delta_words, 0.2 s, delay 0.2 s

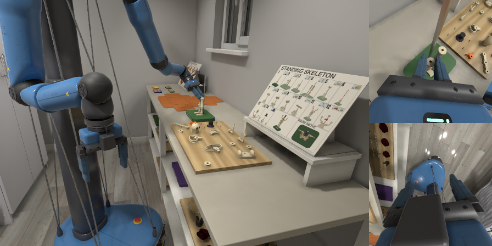R -209 327 502, -1 100 0, -74 0 -67, 94. L 112 330 1381, 57 68 -46, -64 1 -77, 22. Base. Camera 466, 1 35 94, 100 -2 0

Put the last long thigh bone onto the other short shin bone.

R right 0 L right 0 tipaway 0 open 15 B500500500
